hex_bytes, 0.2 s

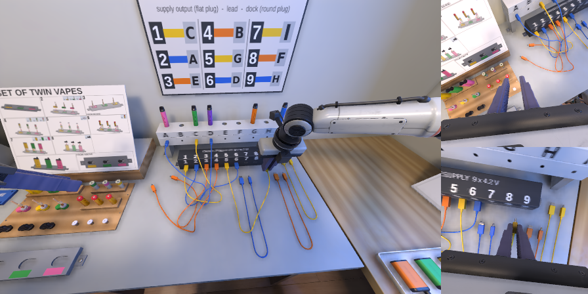R 178 436 365, -2 96 26, 100 0 7, 11. L -345 283 188, 14 88 45, 96 -1 -29, 26. Base. Head -4 42. Camera 498, 0 67 74, 100 0 0

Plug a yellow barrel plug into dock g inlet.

99B77D68E800800800FFF800800800800800800CC6800800800800800
